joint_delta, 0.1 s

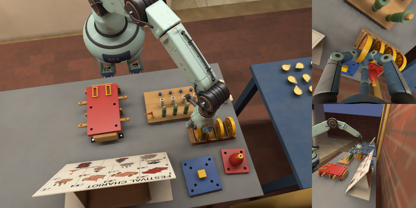R joints -29 47 63 -5 62 -58, 543 311 108, 0 0 -100, 1 100 0, 7, tips 0 -17 146, 5 7 143, -5 7 144. Torso joints 261. Base. Camera 854 90 968, -45 7 -89, 16 99 -1

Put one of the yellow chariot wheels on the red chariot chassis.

R502462500503538494499t500522488i482486485m518485484
